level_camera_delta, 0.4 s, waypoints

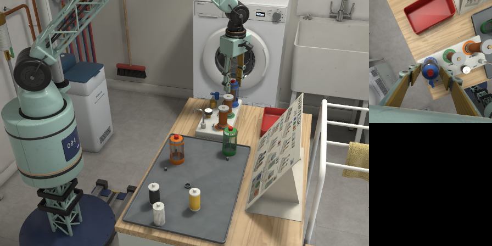R 211 886 1650, 0 100 0, -74 0 -68, 68. Base. Camera 1035, -1 55 83, 100 2 0

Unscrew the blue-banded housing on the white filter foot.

R500500500500573500500 B500500500
